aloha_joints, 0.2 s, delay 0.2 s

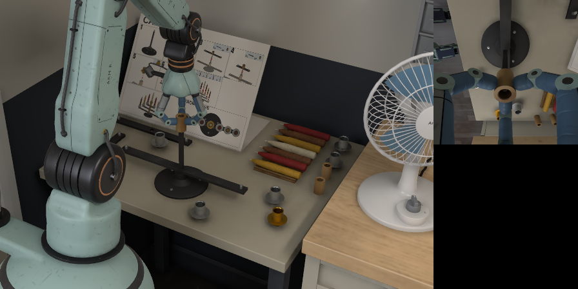R joints -3 0 124 -1 46 33, 341 15 182, 0 0 -100, 87 -50 0, 21, tips 0 -20 132, 16 9 132, -15 9 132. Torso joints 222. Base. Camera -848 -716 1039, 74 39 -55, 48 -88 2
[-0.046, 0.006, 2.164, -0.018, 0.801, 0.578, 0.15, 0.000, -0.020, 0.132, 0.016, 0.009, 0.132, -0.015, 0.009, 0.132, 0.222, 0.000, 0.000, 0.000]

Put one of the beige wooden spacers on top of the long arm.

[-0.087, 0.130, 2.090, -0.104, 0.887, 0.678, 0.04, 0.000, -0.016, 0.130, 0.010, 0.006, 0.128, -0.009, 0.005, 0.128, 0.222, 0.000, 0.000, 0.000]
